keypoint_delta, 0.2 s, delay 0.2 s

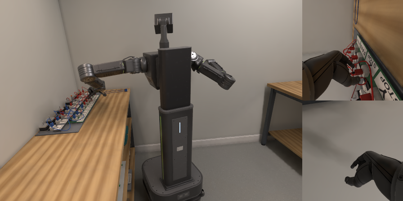R 455 388 1686, 33 68 66, -83 -12 54, 17, tips 13 19 104, 13 60 105, 5 36 62, -8 34 55, -18 33 50. L -550 469 1415, -75 66 -3, 17 15 -97, 17, tips 12 -19 104, 13 -60 105, 5 -37 62, -9 -34 55, -19 -33 49. Base. Camera 526, -2 36 93, 100 6 0

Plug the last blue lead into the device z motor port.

R501500500495500502503501497t500500500i500500500m500500500r500500500l501500499 L557428518508508506509510497i500500500m500500501r500500500l501500501
